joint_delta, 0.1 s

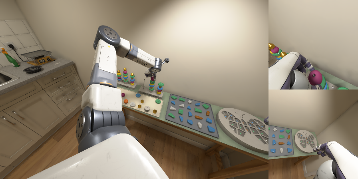R joints 117 15 -78 101 -98 101 -96, 477 31 424, 0 0 -100, 100 0 0, 96, tips 15 -12 123, 21 106 124, 4 106 125, -13 107 122, -28 104 102. L joints -35 119 7 95 66 -58 131, 541 594 182, 33 0 -95, -2 -100 0, 20, tips 15 -22 125, 15 -70 125, 6 -45 63, -10 -43 55, -22 -42 51. Torso joints 688. Base. Head 63 40. Camera 89 76 609, 35 68 -64, 89 -46 0

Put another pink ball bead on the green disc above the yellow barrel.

R500501500501500500501500 L487498503500491506512485t501488498i501512498m500500500r500500500l501501500 B500500500 E500500
